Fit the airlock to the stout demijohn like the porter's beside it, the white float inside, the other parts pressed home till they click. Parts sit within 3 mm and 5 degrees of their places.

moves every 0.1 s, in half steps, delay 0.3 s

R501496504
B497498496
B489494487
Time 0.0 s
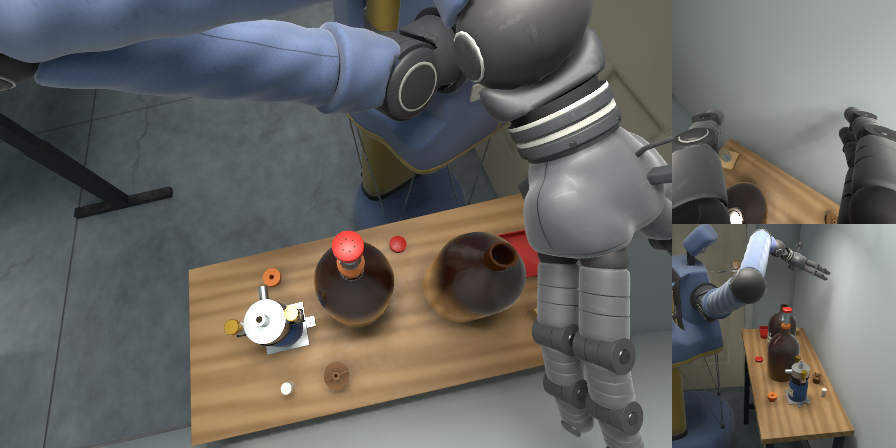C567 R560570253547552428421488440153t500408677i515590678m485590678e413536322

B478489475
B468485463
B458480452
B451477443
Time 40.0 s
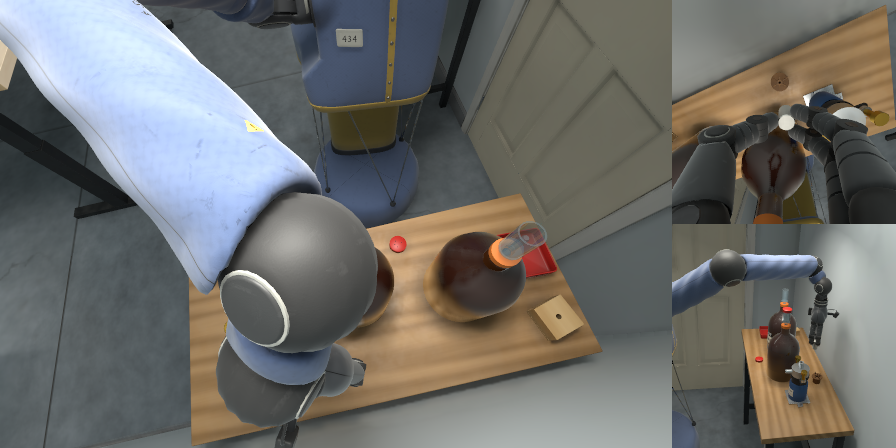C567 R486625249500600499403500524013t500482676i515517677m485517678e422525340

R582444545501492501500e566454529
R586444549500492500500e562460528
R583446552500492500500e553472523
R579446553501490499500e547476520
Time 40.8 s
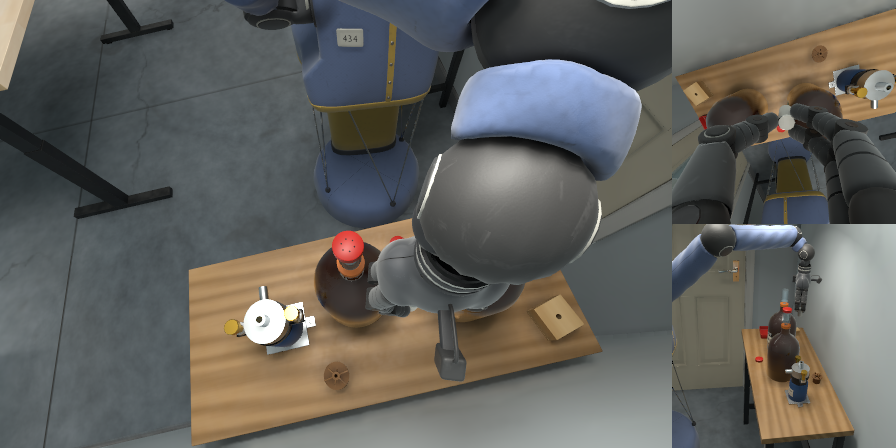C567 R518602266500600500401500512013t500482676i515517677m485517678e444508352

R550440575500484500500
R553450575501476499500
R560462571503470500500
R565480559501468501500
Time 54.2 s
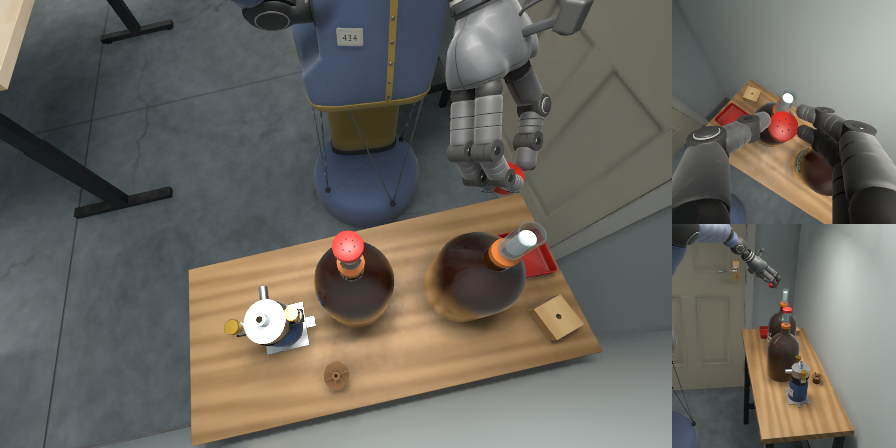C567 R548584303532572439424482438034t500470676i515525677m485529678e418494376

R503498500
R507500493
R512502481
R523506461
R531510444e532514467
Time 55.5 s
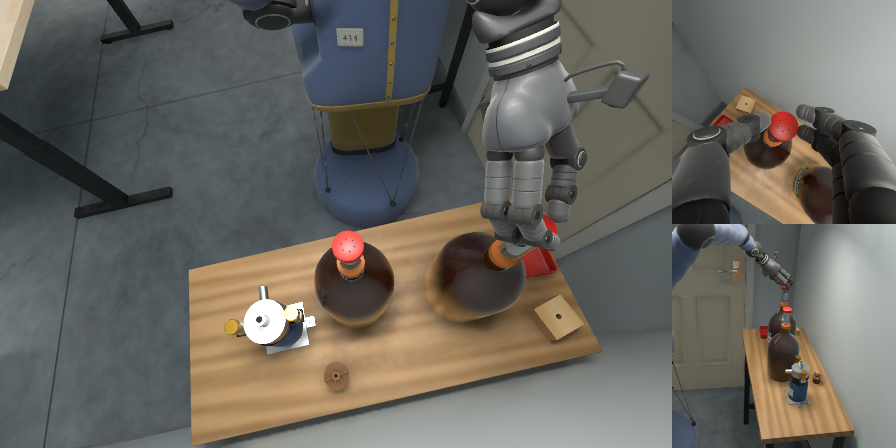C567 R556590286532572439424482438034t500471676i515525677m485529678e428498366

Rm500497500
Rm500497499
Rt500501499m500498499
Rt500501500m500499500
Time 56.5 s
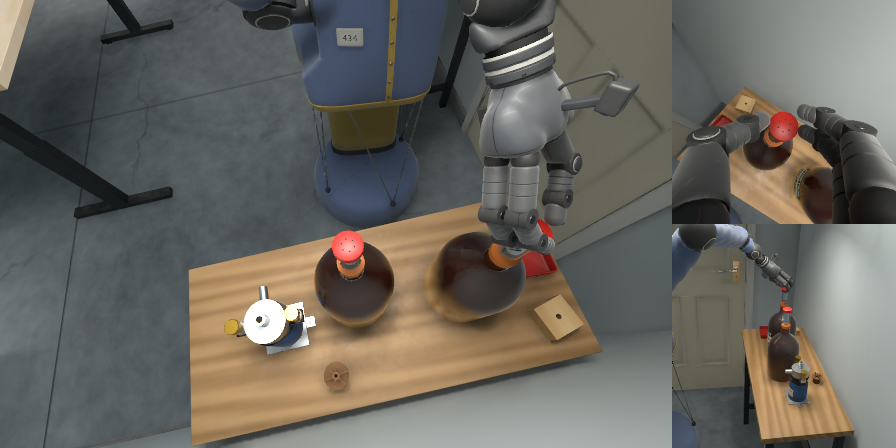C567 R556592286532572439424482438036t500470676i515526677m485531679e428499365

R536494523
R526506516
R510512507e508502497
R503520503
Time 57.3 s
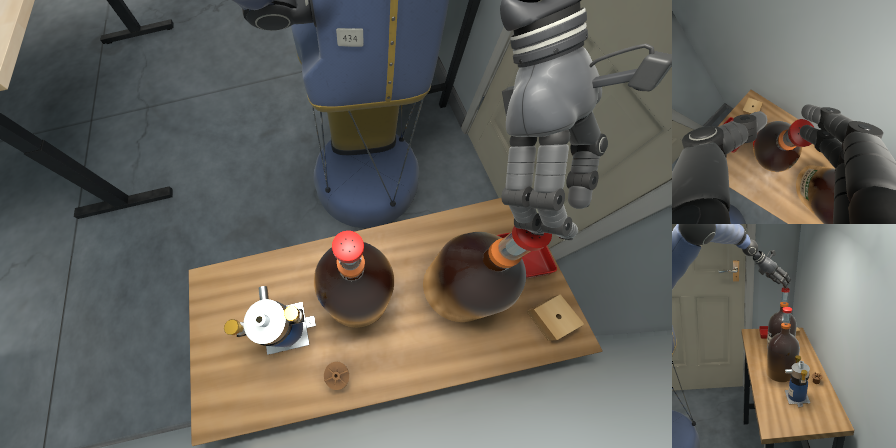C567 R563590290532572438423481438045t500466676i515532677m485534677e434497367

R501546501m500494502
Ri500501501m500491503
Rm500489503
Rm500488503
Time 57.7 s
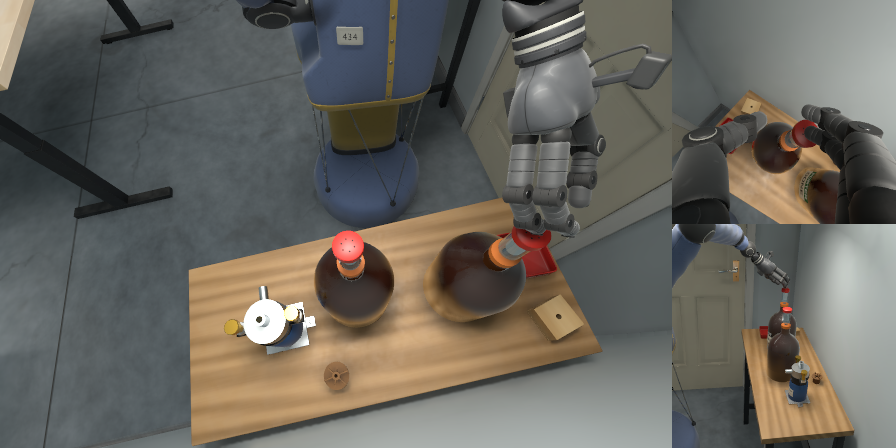C567 R565591292531570436424477439048t500466676i515532677m485540676e437496366

R498542496m500487503
R498540496t500494500i500506500m500492503
R500532497t500485501i500514500m500502504
R500520497t500482500i500517499m500509503
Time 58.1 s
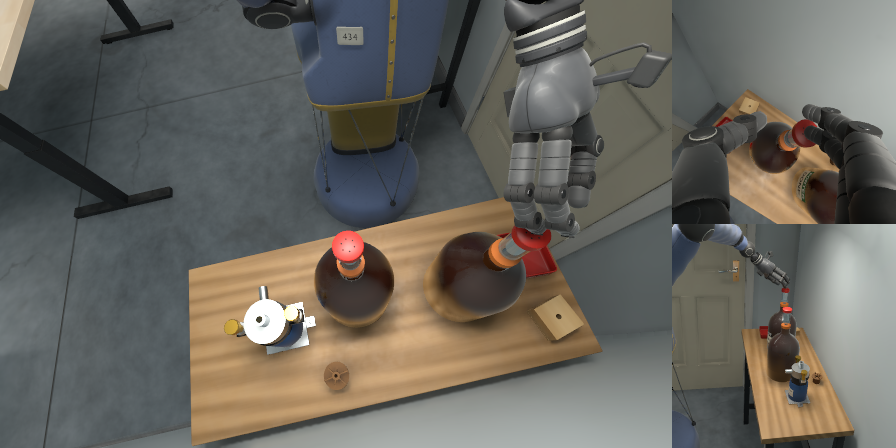C567 R564591292530570435425475439048t500466676i515533678m485539677e439496367

R498498496i500513500m500512503e470512488
R497474497m500514503e467504499
R492452512i500503500m500515501e462494514
R485436536m500505498
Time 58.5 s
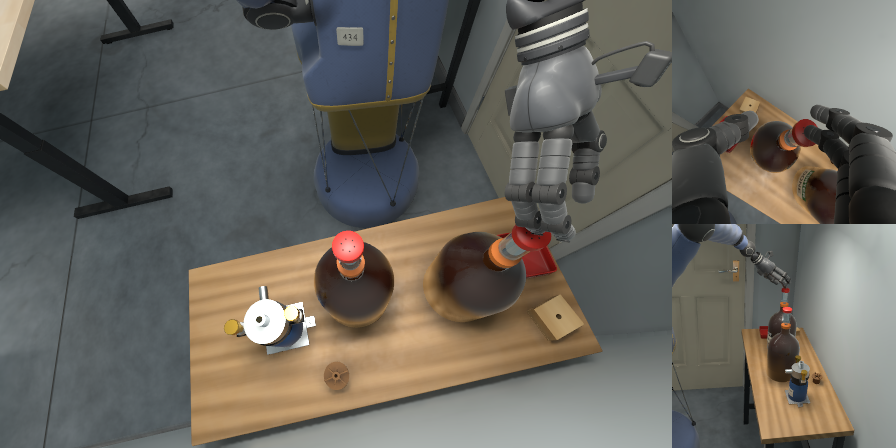C567 R565591292530570436425476439066t500454677i515544678m485539678e439496367

R476434560m500500497
R469440573
R468448569
R472458559e462482543
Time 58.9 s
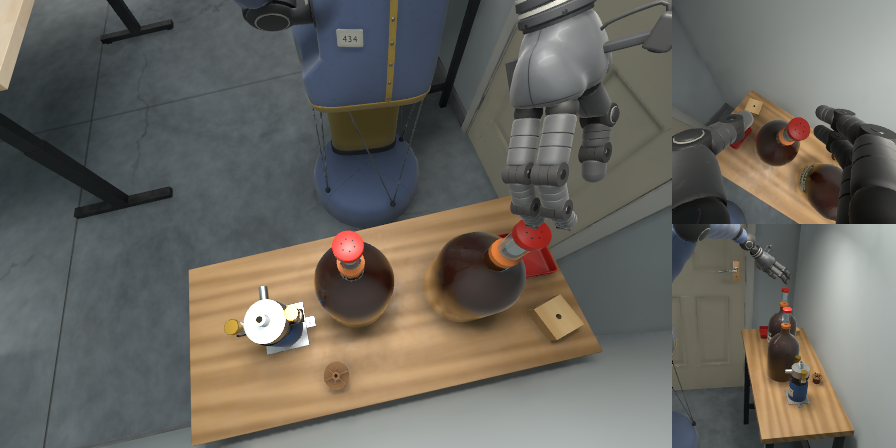C567 R561581295532572438424481438083t500447676i515551678m485553680e433494371

R483472541
R492480526
R497492511
hold
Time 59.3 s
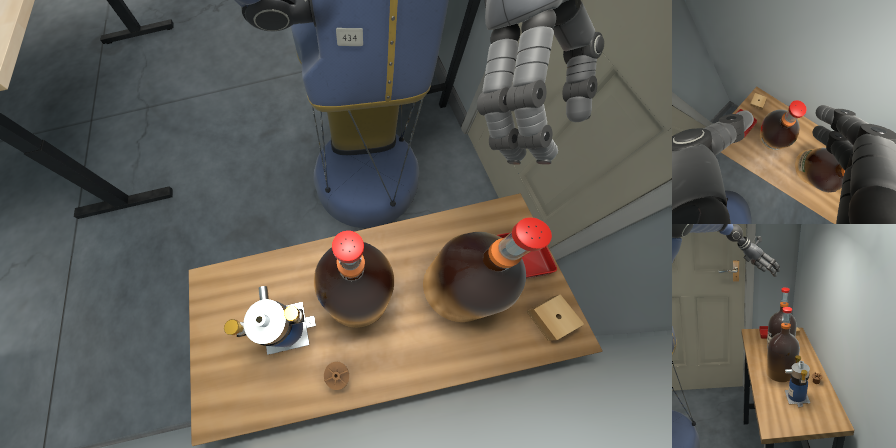C567 R555572308532572438423482438082t500447676i515551678m485552678e423489382

hold
hold
R503498506
hold
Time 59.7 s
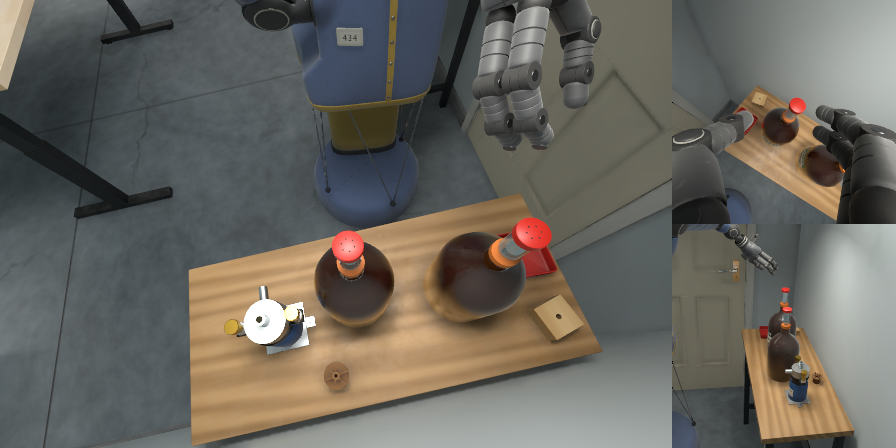C567 R554569311532572439423482438082t500447676i515551678m485552678e421488384

hold
hold
hold
hold
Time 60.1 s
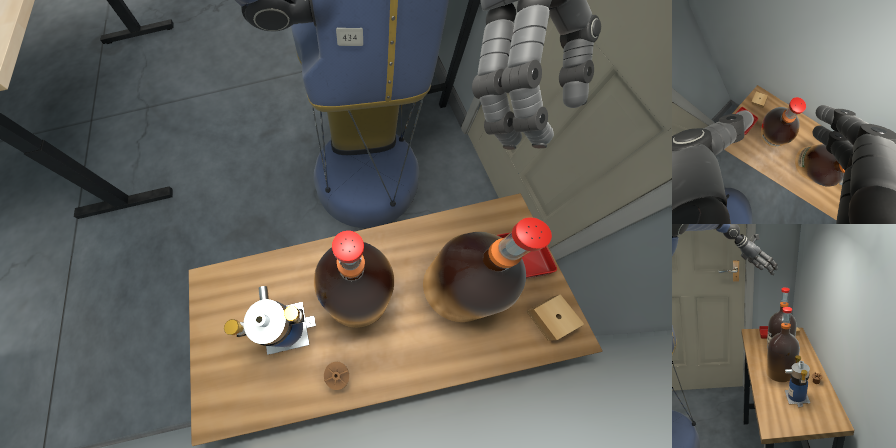C567 R554569311532572439423482438082t500447676i515551678m485552678e421488385

hold
hold
hold
hold
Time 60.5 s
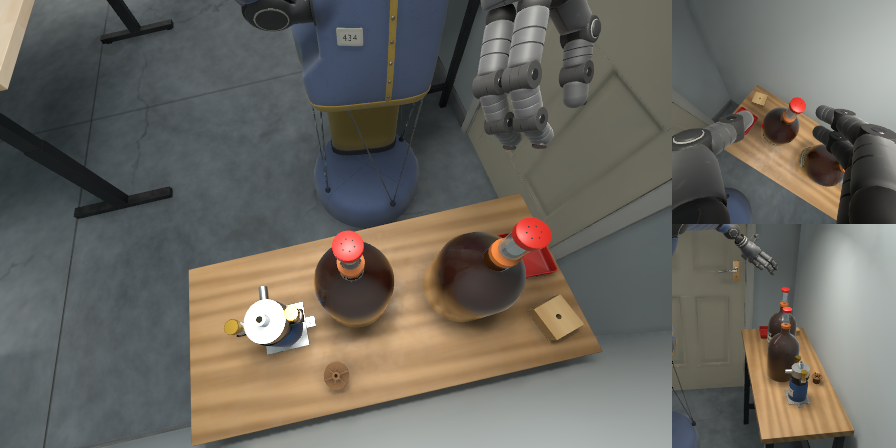C567 R554569311532572439423482438082t500447676i515551678m485552678e421488385

hold
hold
hold
hold
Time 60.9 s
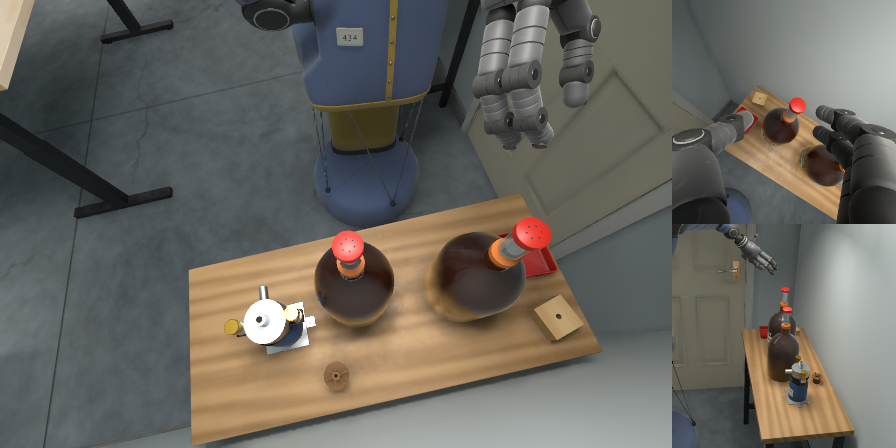C567 R554569311532572439423482438082t500447676i515551678m485552678e421488385

done
